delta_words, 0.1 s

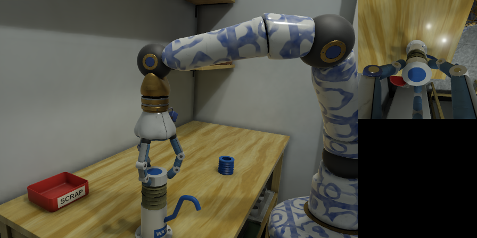R -46 267 559, 1 100 0, 59 -1 -81, 53, tips 0 -34 146, 29 16 146, -31 19 146. Base. Camera 428, 1 24 97, 100 -3 0

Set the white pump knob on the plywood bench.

R left 3 up 4 near 1 ccw 24 tipleft 1 close 16t500524491i471487486m528481486 B500500500
